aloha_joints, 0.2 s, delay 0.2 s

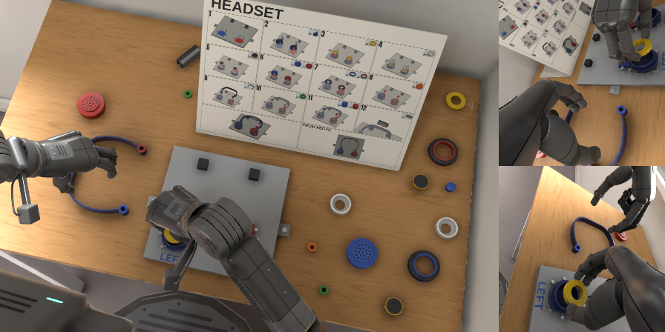R joints 13 18 -42 128 32 -86 -12, 286 1 72, 1 -1 -100, 38 92 -1, 34, tips 15 21 124, 24 70 125, 6 70 125, -11 43 56, -22 42 51. L joints 17 55 -33 131 53 -65 3, 338 171 102, 0 0 -100, -65 76 0, 61, tips 15 -9 125, 24 -85 126, 6 -84 126, -10 -40 66, -21 -39 60. Torso joints 303. Base. Camera 55 -177 1083, 35 7 -93, 21 -98 1
[0.294, 0.959, -0.574, 2.292, 0.932, -1.135, 0.054, 0.63, 0.015, -0.009, 0.125, 0.024, -0.085, 0.126, 0.006, -0.084, 0.126, -0.010, -0.040, 0.066, -0.021, -0.039, 0.060, 0.223, 0.312, -0.725, 2.226, 0.559, -1.495, -0.208, 0.36, 0.015, 0.021, 0.124, 0.024, 0.070, 0.125, 0.006, 0.070, 0.125, -0.011, 0.043, 0.056, -0.022, 0.042, 0.051, 0.303, 0.000, 0.000, 0.000]

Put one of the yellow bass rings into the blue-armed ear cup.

[0.294, 0.960, -0.574, 2.292, 0.933, -1.134, 0.054, 0.64, 0.015, -0.009, 0.125, 0.024, -0.084, 0.126, 0.006, -0.084, 0.126, -0.010, -0.040, 0.066, -0.021, -0.039, 0.060, 0.213, 0.318, -0.726, 2.206, 0.573, -1.461, -0.231, 0.21, 0.016, 0.030, 0.123, 0.023, 0.066, 0.124, 0.006, 0.066, 0.124, -0.011, 0.043, 0.056, -0.022, 0.042, 0.051, 0.303, 0.000, 0.000, 0.000]
